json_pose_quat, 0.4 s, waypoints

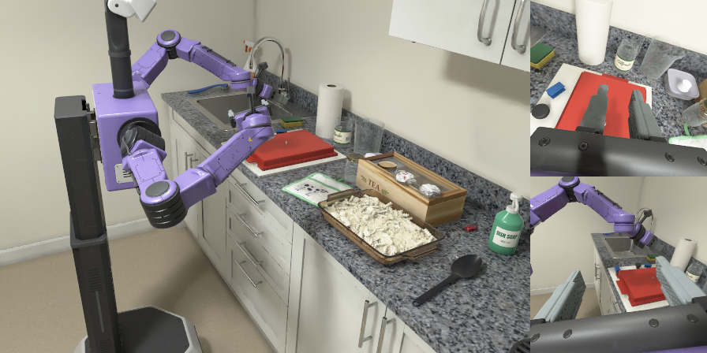R 398 -175 342, 18 98 -7, 95 -16 29, 94. L 658 189 243, 86 16 -48, 22 -97 5, 30. Base. Camera -47 -1519 823, 32 84 -45, 94 -34 3
{"right": {"position": [0.398, -0.175, 0.342], "rotation": [0.355, -0.489, -0.544, -0.582], "gripper": 0.094}, "left": {"position": [0.658, 0.189, 0.243], "rotation": [0.033, -0.853, -0.107, -0.510], "gripper": 0.030}, "base": [0.000, 0.000, 0.000]}

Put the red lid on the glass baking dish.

{"left": {"position": [0.677, 0.188, 0.105], "rotation": [0.089, -0.877, -0.179, -0.438]}}
